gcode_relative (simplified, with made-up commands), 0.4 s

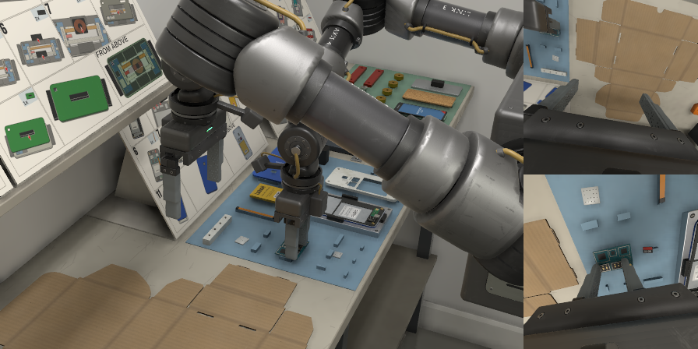R 454 -63 21, 0 0 -100, 3 -100 0, 37. L 537 147 215, 0 0 -100, 0 100 0, 110. Base. Camera 17 1048 823, 36 -79 -49, -90 -43 4

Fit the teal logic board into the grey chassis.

T1 G91 G1 X-1.0 Y-42.9 Z27.9 A0.0 B0.0 C0.0 S27.5
